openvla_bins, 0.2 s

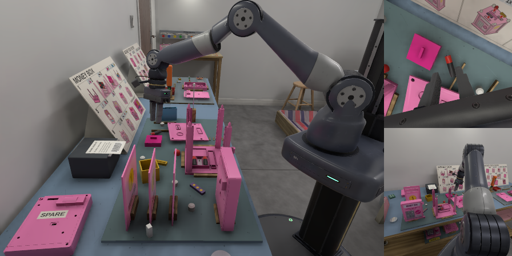R -143 -36 907, -8 97 25, -71 -23 67, 28. Base. Camera 443, 4 -90 -44

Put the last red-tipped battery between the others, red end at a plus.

126 134 129 128 128 128 65 128 128 128
